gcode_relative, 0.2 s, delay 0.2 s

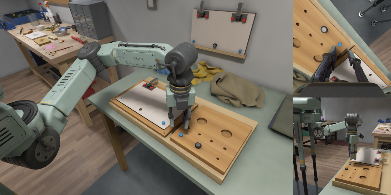R 551 -308 121, 0 1 -100, -49 87 1, 33. Base. Camera 147 -447 571, 66 43 -62, 47 -87 -10

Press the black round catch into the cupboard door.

G91 G1 X-7.5 Y-23.4 Z-6.8
